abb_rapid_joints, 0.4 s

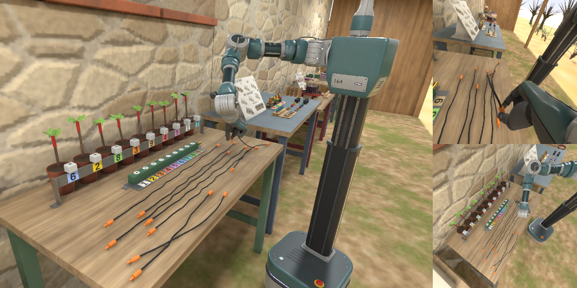R joints 94 45 -129 88 -70 93 52, 410 -314 167, -6 -36 -93, -99 15 0, 0, tips 14 37 124, 16 59 126, 6 45 63, -10 43 56, -22 42 51. Torso joints 827. Base. Camera 1223 388 558, -67 -64 -37, -71 70 6
MoveAbsJ [93.9,45.1,-128.9,87.8,-70.0,93.5,51.6], vmax, fine, tool0;
g_MoveTo 0.0;
Set_thumb [14.2,37.0,124.3];
Set_index [15.7,58.7,125.5];
Set_middle [6.4,45.0,62.8];
Set_ring [-10.4,42.9,55.8];
Set_little [-21.9,41.7,51.0];
Set_torso [827.1];
Set_base [0.0,0.0,0.0];

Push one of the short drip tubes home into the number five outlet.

MoveAbsJ [94.0,43.2,-134.4,98.8,-93.8,95.8,45.8], vmax, fine, tool0;
Set_thumb [15.2,53.0,118.3];
Set_index [18.7,42.7,119.5];
Set_middle [6.3,45.1,62.7];
Set_ring [-10.6,43.3,55.5];
Set_little [-21.5,41.7,51.1];
Set_base [0.1,0.0,0.0];
